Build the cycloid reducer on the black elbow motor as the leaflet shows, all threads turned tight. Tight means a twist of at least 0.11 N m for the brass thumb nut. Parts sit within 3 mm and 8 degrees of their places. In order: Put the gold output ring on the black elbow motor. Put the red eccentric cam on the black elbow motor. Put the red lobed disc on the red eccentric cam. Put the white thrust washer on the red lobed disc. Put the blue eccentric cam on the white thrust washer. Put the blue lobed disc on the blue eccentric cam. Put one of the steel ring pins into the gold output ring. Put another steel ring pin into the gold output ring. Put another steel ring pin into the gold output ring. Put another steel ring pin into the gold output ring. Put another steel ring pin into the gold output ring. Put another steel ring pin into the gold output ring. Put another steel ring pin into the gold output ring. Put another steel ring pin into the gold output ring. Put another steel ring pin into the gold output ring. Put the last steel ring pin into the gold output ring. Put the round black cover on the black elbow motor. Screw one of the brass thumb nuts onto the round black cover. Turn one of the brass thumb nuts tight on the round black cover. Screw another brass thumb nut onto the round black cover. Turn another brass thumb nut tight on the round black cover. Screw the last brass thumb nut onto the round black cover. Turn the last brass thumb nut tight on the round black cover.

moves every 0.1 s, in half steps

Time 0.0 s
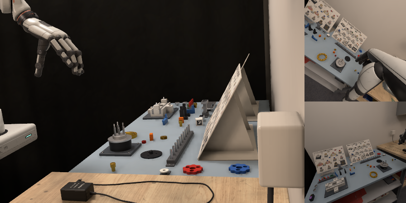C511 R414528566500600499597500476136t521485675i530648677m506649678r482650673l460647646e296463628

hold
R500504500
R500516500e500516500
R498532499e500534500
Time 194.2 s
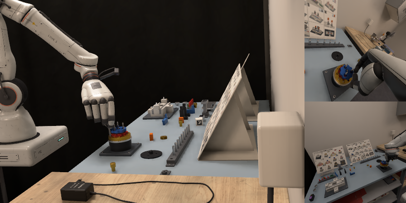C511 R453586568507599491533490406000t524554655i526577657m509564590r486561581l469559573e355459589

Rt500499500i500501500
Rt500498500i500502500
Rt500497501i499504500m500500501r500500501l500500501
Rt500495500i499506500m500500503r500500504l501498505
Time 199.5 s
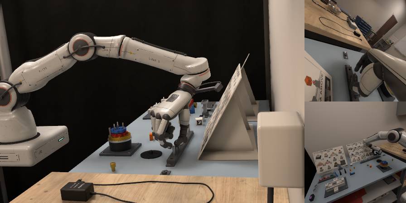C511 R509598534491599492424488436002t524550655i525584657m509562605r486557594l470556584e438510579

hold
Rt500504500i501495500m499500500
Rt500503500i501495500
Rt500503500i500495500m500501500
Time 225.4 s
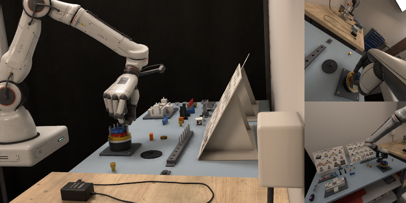C511 R470585568493600493456491410000t524554655i526577657m509564590r486561581l469559573e397468594

R496504498
R496502498
R498500499
hold
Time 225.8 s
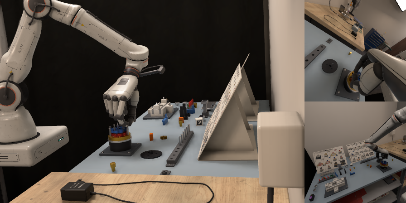C511 R469585568493600493456491410000t524554655i526577657m509564590r486561581l469559573e397469594

hold
hold
Rt500503499i500498499
Rt499500500i500499500
Rt500499500i500501500
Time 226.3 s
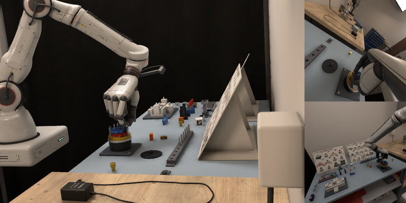C511 R469586568493600493456491410000t524554655i526577658m509564590r486561581l469559573e398469594

Rt500498500i500502500
Rt501497500i500504500m500500501r500500501
Rt500495500i499507500m500501505r500497504l501497504
Rt500497499i499505499m500497510r500498504l500498504
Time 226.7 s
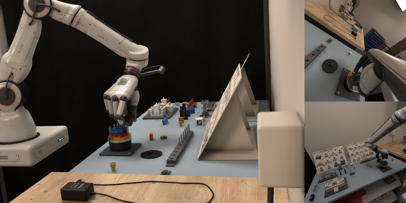C511 R469585568493600493456491410002t524550655i526583657m509564593r486559583l469557575e398469594

Rm500497511r500495506l501498508
Rm500498506r500496505l501499506
Rm500500503r500497505l501499506
R498496499m500500503
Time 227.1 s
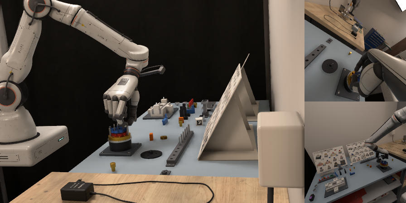C511 R469585568493600493456491410002t524549654i525584657m509561601r486555590l470556583e398469594

R498494499r500501502l500500502
R498490499m499500503r500501502
R496488498m499501502r500501502
R498486499r500501502
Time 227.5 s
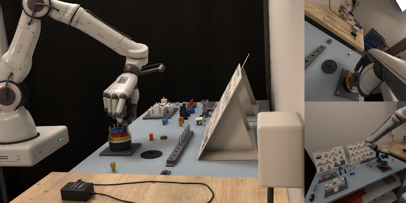C511 R469583568493600493456491410002t524549654i525585657m509561604r486556592l470556584e397468594

R498484499r500501502
R501472498500502500500m500501501
R503452497500504500500
R527452494498506499500
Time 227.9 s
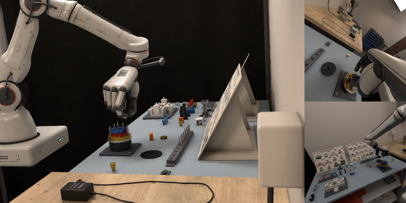C511 R471576568494600493455491411002t524549654i525585657m509562605r486557594l470556584e394467594

R565474486498512499500
R594506479497514501500
R603528477497514501500
R605538479496512498500
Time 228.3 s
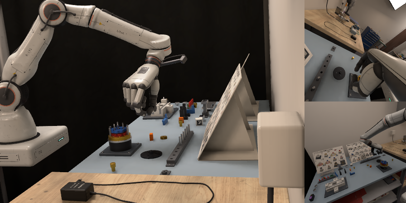C511 R491577564492599492446489417002t524549654i525585657m509562605r486557594l470556584e411477594

R603538479497512497500
R598540479500510496500i501499500
R591544480500510496500
R575550482497510497500
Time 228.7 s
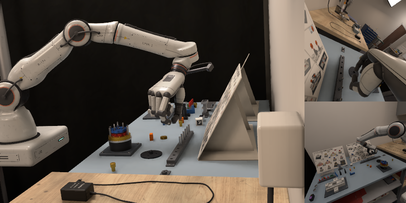C511 R511586560491599491438488422002t524549654i526584657m509562605r486557594l470556584e431497592

R547558487497508497500i499500500
R520556493
R505530498500502496500
hold
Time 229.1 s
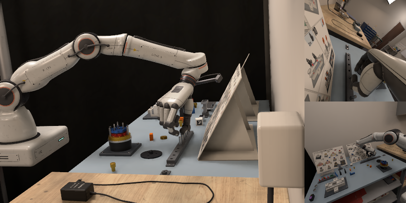C511 R516595559492599491435488425002t524549654i525584657m509562605r486557594l470556584e439510592

hold
hold
R496508498501498498500
R496516498
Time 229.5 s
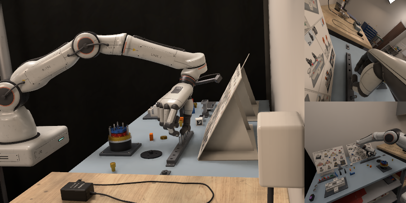C511 R516596559493599491436488424002t524549654i525584657m509562605r486557594l470556584e438509592

R499516497i501500500
R499510497
R498504499
Ri499500500
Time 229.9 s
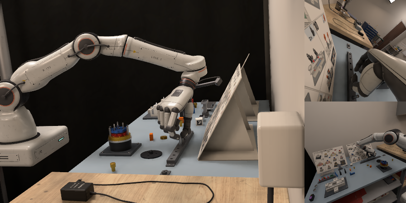C511 R516599559493599491436488424002t524549654i526584657m509562605r486557594l470556584e439510592

hold
hold
Rt500505500i500495500
hold
Ri501494500
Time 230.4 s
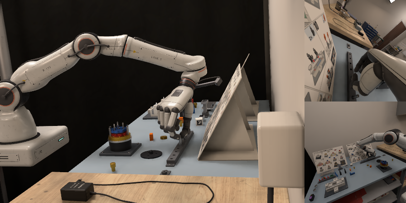C511 R516599559493599491436488424000t524554654i526581657m509562605r486557594l470556584e439510592

Rt500503500i501494499
Rt500503500i501494499
Rt500498500i500498499
Rt500502498i500497498m500500499r500500499
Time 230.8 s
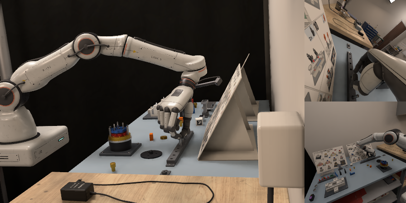C511 R516598559493599491436489424000t524554655i526577657m509562605r486557594l470556584e439510592

Rt501503498m500500496r500501497l501500497
Rt501504498r500500496
R496496498t501505498i501496498m500500495r500500496l501501496
R496490498m500500495r499500496l500501496
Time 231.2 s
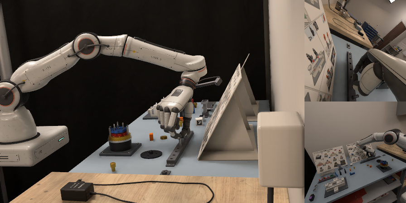C511 R516598559493599491436488424000t524554654i526577656m509562600r486557589l470556580e439510592

R498486499t501504498i501497499r499500496
R498482499m500500496r500501496l500501497
R498480499m500500496r500501496l501501497
R496466498m500500496r500501496l501501497
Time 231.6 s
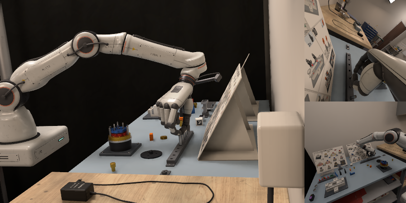C511 R516594559493599491436489424000t525554654i527577657m509562595r486558584l470558576e438508592

R494448499500502500500m500501496l500501497
R476434505500504500500m500501497r500501497
R446430514499506502500t500505498i500496498m500501497r499502498l500501498
R418438524499508502500i500495498m500501498
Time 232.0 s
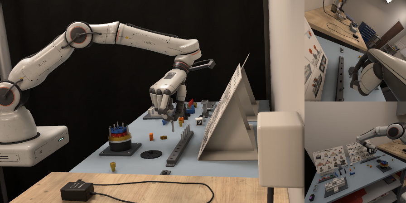C511 R509581561493599491434489426000t524554654i526577657m509563590r486559581l469559573e432499592

R402452530499510502500t501507497i501494497r499502498
R394462533501510503500i501493497l500500499
R394466533501508503500t501508496i501493496
R394466533500508504500t501509496i501492496m500500499r500501499
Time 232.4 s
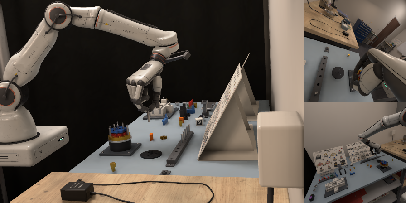C511 R487573568494599491429490430000t524554654i526577657m509564590r485560580l469559572e416480594

R393464532500510504500
R393468530500510504500t502510495i502491495
R393472532500510504500
R403500528500510504500
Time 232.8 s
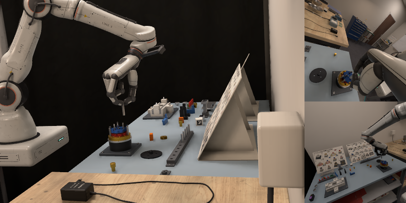C511 R464567576493599492425490435000t525554655i526577657m509564589r486561579l469559572e397468594

R421542523500512504500
R448570515500510504500
R475574507500506504500
R493554501
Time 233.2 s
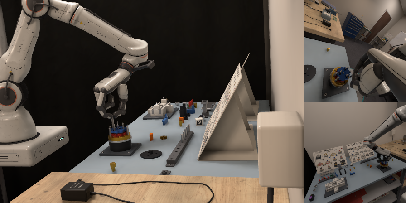C511 R455581578491599492422488439000t525554655i527577657m509564589r486561579l469559572e396468595

R498524499
hold
Rt501508496i501493496
Rt500506497i500495497
